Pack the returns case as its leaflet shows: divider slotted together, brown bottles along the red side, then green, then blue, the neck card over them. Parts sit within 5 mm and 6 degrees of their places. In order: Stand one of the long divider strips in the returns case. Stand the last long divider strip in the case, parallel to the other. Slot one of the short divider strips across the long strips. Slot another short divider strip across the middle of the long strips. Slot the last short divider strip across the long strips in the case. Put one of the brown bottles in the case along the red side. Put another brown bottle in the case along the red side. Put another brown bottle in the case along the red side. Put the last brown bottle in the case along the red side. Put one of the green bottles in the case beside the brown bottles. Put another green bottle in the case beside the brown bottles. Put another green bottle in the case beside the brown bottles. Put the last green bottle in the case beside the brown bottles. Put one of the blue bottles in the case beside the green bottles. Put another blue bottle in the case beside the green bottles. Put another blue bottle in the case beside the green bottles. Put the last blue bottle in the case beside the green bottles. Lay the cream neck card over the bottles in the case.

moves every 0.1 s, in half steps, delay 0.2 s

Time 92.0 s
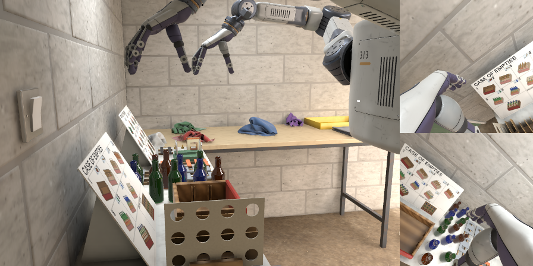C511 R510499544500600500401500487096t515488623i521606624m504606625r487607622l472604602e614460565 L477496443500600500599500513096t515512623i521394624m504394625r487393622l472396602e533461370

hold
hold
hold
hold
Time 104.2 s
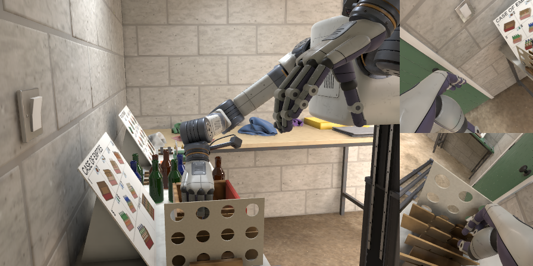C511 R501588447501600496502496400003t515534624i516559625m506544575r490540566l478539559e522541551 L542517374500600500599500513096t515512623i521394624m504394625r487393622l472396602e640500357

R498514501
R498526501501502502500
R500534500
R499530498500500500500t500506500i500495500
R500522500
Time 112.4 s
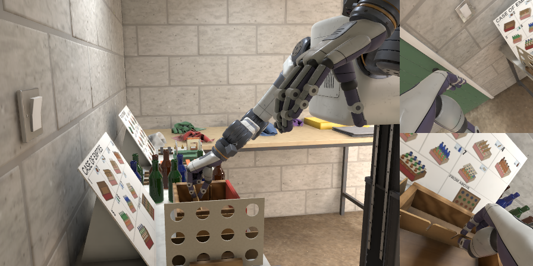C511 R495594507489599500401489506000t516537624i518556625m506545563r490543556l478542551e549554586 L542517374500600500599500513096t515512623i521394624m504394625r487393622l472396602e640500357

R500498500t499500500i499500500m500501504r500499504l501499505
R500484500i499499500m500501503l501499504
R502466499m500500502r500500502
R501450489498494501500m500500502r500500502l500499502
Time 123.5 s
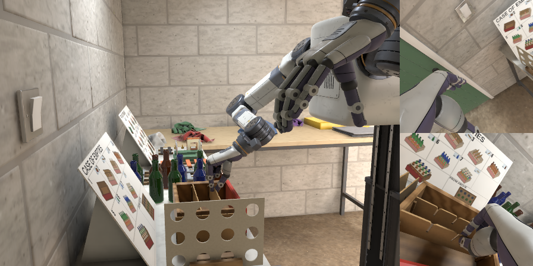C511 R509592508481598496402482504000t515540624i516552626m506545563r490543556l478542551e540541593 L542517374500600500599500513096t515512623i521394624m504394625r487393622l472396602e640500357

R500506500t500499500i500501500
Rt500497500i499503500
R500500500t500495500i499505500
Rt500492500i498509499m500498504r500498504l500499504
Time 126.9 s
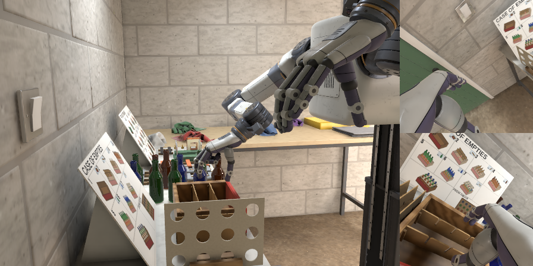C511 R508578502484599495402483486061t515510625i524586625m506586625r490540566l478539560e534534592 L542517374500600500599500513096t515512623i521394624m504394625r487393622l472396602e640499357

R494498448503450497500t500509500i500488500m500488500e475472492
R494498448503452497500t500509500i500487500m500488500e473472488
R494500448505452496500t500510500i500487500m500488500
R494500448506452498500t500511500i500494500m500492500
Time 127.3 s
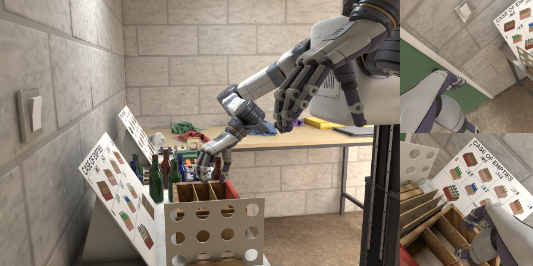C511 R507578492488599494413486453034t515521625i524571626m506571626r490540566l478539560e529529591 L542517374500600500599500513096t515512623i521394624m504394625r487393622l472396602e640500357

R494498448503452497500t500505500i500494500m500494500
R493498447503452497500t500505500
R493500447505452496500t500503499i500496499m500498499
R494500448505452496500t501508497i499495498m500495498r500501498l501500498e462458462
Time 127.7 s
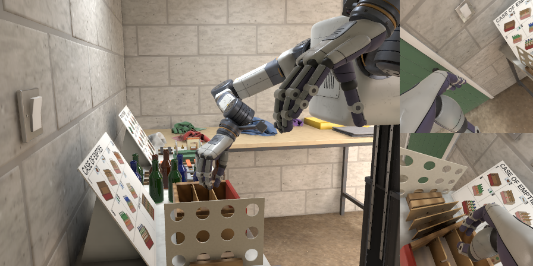C511 R506578481492599494433490426016t515530625i524561626m506562626r490540566l478539560e522524586 L542517374500600500599500513096t515512623i521394624m504394625r487393622l472396602e640500357

R494500448505452496500t500501500i499500500m500499500r500501500l501500500e461452457
R493498447505450496500i500502501
R496500447505450496500m500502501r500500501l500500501
R494500448503452497500
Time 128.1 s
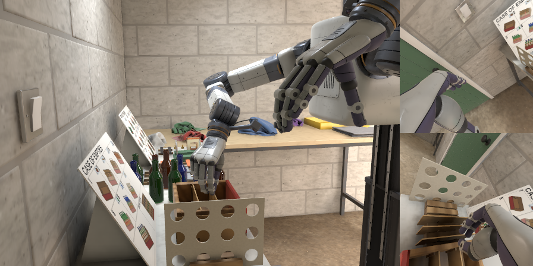C511 R505578470496600496463495407011t515534624i523560625m506559625r490541566l479539559e514514576 L542517374500600500599500513096t515512623i521394624m504394625r487393622l472396602e640500357

R494500448504452499500
R494502451504456499500
R495510455505460496500
R498522466503468497500
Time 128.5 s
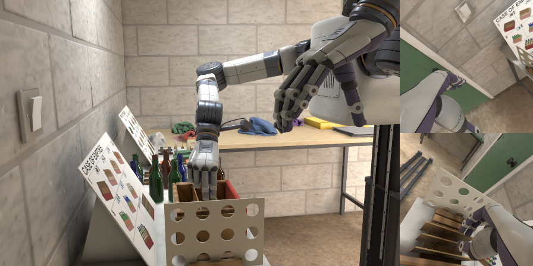C511 R504578460498600499496499400013t515533625i524561626m506560625r490541566l479539560e508506563 L542517374500600500599500513096t515512623i521394624m504394625r487393622l472396602e640500357

R498530476502478499500
R500536490500488500500
R500538497
R501526502
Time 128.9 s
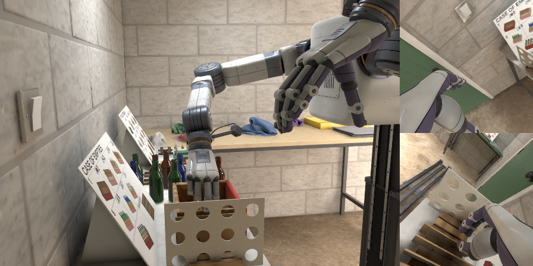C511 R503584454500600500513500401013t515533625i524561626m506560625r490541566l479539560e508510555 L542518374500600500599500513096t515512623i521394624m504394625r487393622l472396602e640500357

R500510500
hold
hold
hold
R500514500
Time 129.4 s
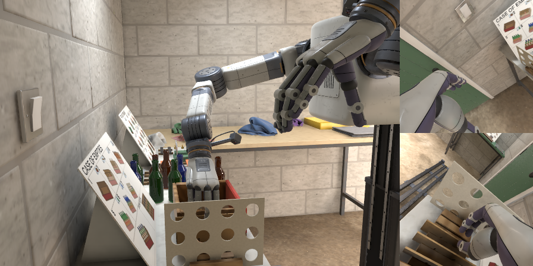C511 R503587454500600500513500401013t515533625i524561626m506560625r490541566l479539560e508512555 L542517374500600500599500513096t515512623i521394624m504394625r487393622l472396602e640500357

R500528500e502510493
R501536502
R500530500t500506500i500494500m500495500
R500522500
Rt500506500i500493500m500495500
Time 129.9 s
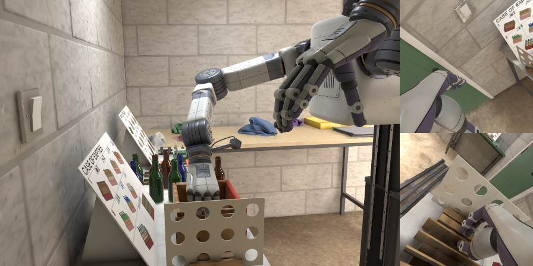C511 R503593454500600500513500401013t515533625i524561626m506560625r490541566l479539560e509515553 L542517374500600500599500513096t515512623i521394624m504394625r487393622l472396602e640500357

Rt500506500i500494500m500495500
Rm500497500
Rt501509497i499495498m500497498r500500499l500500499
Rt502517493i497492496m499494496r500500497l500500497
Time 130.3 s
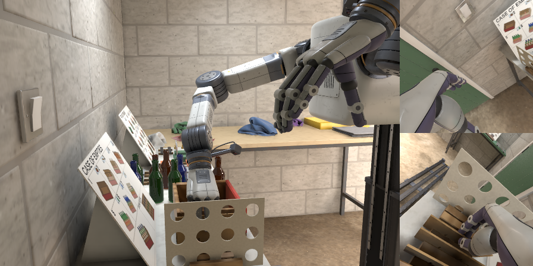C511 R503595454500600500513500401000t515539625i524554627m506554626r490541566l479539560e509516553 L542517374500600500599500513096t515512623i521394624m504394625r487393622l472396602e640500357

Rt503522489i497489494m499491494l501500497
R500492500t503521491r500500497
R500476500t503522491i497487495m500490495r500500497l501501497
R500454500
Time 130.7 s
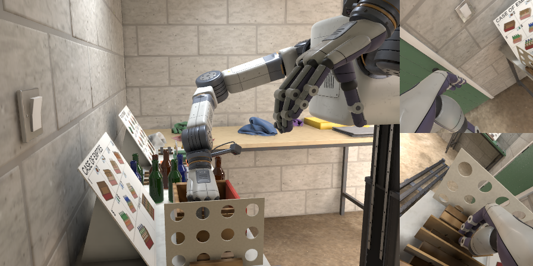C511 R503595454500600500513500401000t515541624i524553626m506553625r490540564l479539557e509516553 L542517374500600500599500513096t515512623i521394624m504394625r487393622l472396602e640500357

R500434500r500500497l500500498
R500416500r500500497l500500498e489448512
R501406504e490442516
R498416530r500501497l500501498e497452538
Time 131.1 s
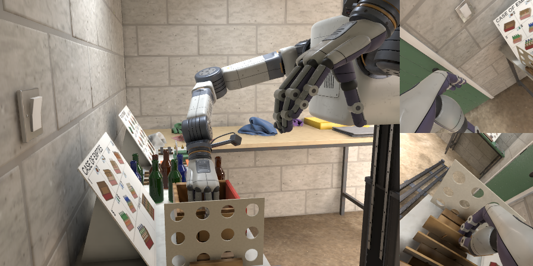C511 R503584454500600500513500401000t515540624i524553626m508553625r490540560l479540554e507508556 L542517374500600500599500513096t515512623i521394624m504394625r487393622l472396602e640500357

R497444569499500498500e509466575
R493474603e522482601
R493492619497500497500i497488495r499501499l500501499e535494613
R494498623496500498500e545498613
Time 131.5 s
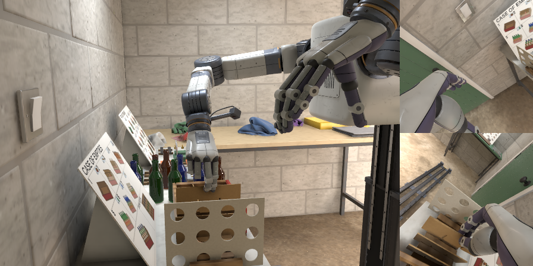C511 R503569464500600500513500401000t515541624i524553626m508553625r490541557l479541552e509501569 L542518374500600500599500513096t515512623i521394624m504394625r487393622l472396602e640500357

R495502622
R495502619499500498500r500501499
R494502620499500498500
R493502619499500498500
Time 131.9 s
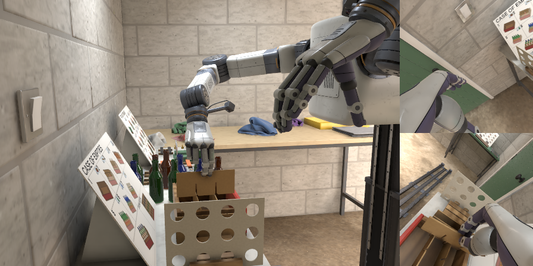C511 R502569489500600497513497401000t515541624i524552626m508553625r490542556l478541551e519501592 L542517374500600500599500513096t515512623i521394624m504394625r487393622l472396602e640500357

R494502617499500498500e570496577
R494508595499500498500e556494557
R497522557
R498524522
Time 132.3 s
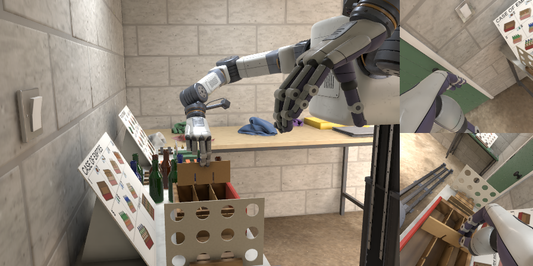C511 R500569513501600495512495401000t515541624i524552626m508553625r490543556l478541551e534501608 L542517374500600500599500513096t515512623i521394624m504394625r487393622l472396602e640500357

R498514504500500500500
hold
R500500500
R501498502
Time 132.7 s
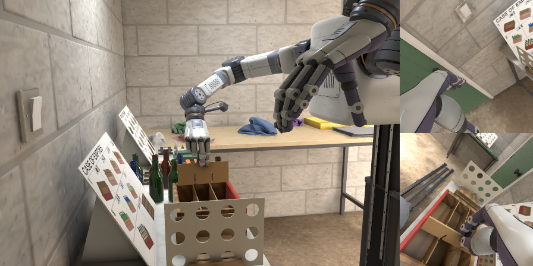C511 R500573518501600495512495401000t515541624i524552626m508553625r490543556l478541551e535502610 L542518374500600500599500513096t515512623i521394624m504394625r487393622l472396602e640500357

R500500500
R499510498503506500500
R499520498506510501500
R502526499504508502500
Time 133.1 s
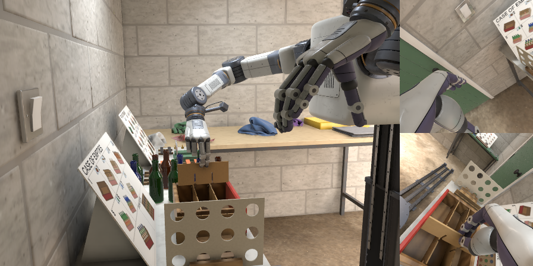C511 R500573518501600495512495401000t515541624i524552626m508553625r490543556l478541551e535502609 L542517374500600500599500513096t515512623i521394624m504394625r487393622l472396602e640500357

R502528499501504502500
R500530500t504522490
R498534501
R498538501
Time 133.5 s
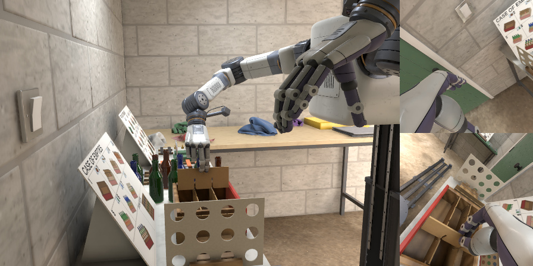C511 R500578518500600497507497400000t515541624i524552626m508553625r490543556l478541551e534504609 L542517374500600500599500513096t515512623i521394624m504394625r487393622l472396602e640500357

R500538500
R502544499e492512491
R500546500
R500540500
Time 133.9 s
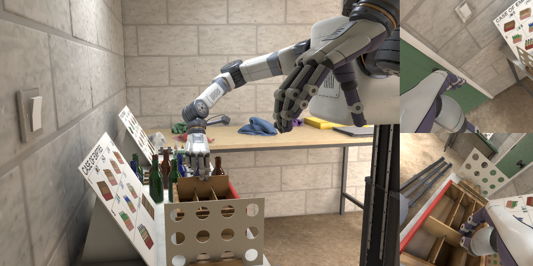C511 R500586518500600497507497400000t515541624i524553626m508553625r490543556l478541551e533507607 L542517374500600500599500513096t515512623i521394624m504394625r487393622l472396602e640500357

R501532502t503517494i498491497m498492497
R500518500500500500500t501506498i499497499m499497499
R500508500t500499500i500501500m500501500
Rt500497500i500503500m501503500
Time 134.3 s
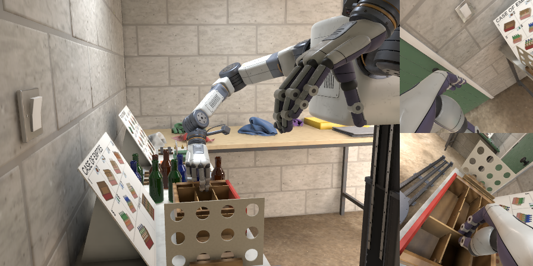C511 R500594518500600497507497400000t515540624i525553626m507554625r490543556l478541551e533510605 L542517374500600500599500513096t515512623i521394624m504394625r487393622l472396602e640500357

Rt500496500i500506500m501505500
Rt500492499i499508499m500508499r500500503l500500503
Rt500494500m499506500r500499504l500499503
Rr500498507l501498506
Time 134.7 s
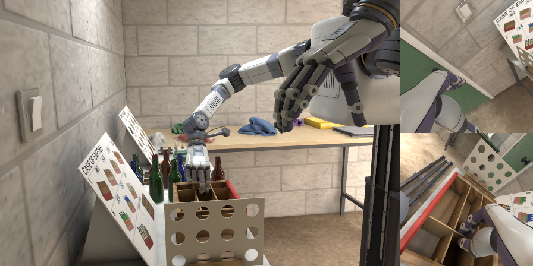C511 R500594518500600497507497400006t515536625i525557626m508558625r490543556l478541551e533510605 L542517374500600500599500513096t515512623i521394624m504394625r487393622l472396602e640500357

Rt500501500i500499500m499499500r500498508l501498507
R500486500t500505499r500499505l501499505
R500468500t500502500m499498500r500500503
R500452484t500503500
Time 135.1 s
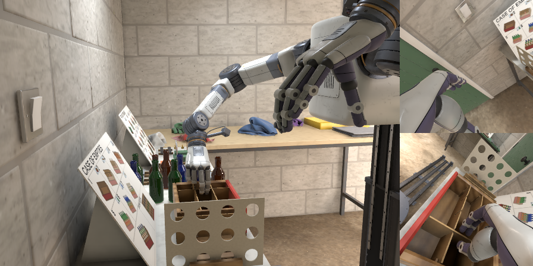C511 R500594518500600497507497400014t515532624i524561625m507562625r490540565l479539558e533510606 L542517374500600500599500513096t515512623i521394624m504394625r487393622l472396602e640500357

R501446463500498500500t500499500
R504460428t500499500e459486461
R504482397502498499500e439496434
R505496381502496499500e431502414
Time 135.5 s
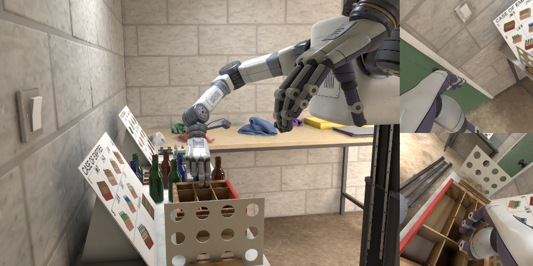C511 R500585513500600497508497400011t515535624i524560625m506560625r490540566l479539560e529506603 L542517374500600500599500513096t515512623i521394624m504394625r487393622l472396602e640500357

R502500378503496500500
R505500378501496502500
R508500378501496502500
R507500381e459510394
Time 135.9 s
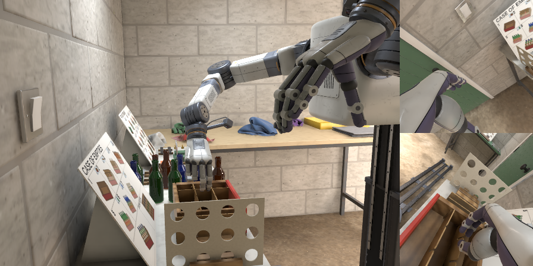C511 R501584489500600499510499401011t515534624i524560625m506560625r490540566l479539560e516508584 L542518374500600500599500513096t515512623i521394624m504394625r487393622l472396602e640500357

R505502385501498502500e465506392
R503512418e480510421
R502524455500498500500e492516452
R502522486
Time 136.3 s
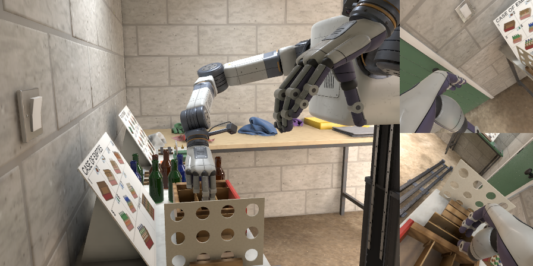C511 R502584467500600500512500401012t515534624i524560625m506560625r490540566l479539560e510509567 L542517374500600500599500513096t515512623i521394624m504394625r487393622l472396602e640500357

hold
hold
hold
hold
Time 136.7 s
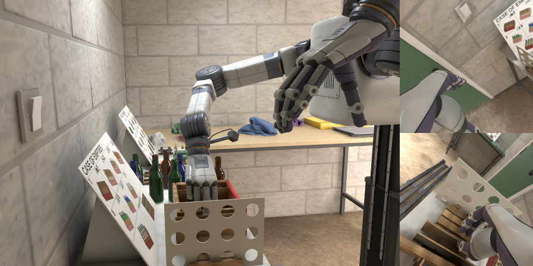C511 R503587462500600500513500401012t515534624i524560625m506560625r490540566l479539560e509511561 L542517374500600500599500513096t515512623i521394624m504394625r487393622l472396602e640500357

R499514498
R500528500
R500536500
R500534500t500504500i500496500m500496500
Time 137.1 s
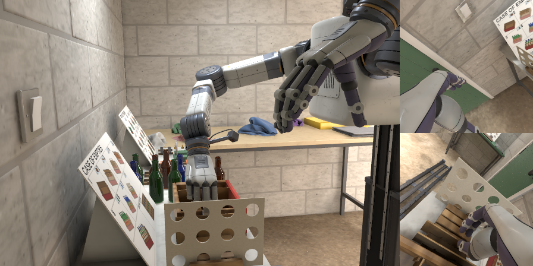C511 R502589461500600500513500401012t515534624i524560625m506560625r490540566l479539560e509513560 L542517374500600500599500513096t515512623i521394624m504394625r487393622l472396602e640500357

R500522500
R500510500t500504500i500495500m500495500
Rt500504500i500495500m500495500
Ri500495500m500495500
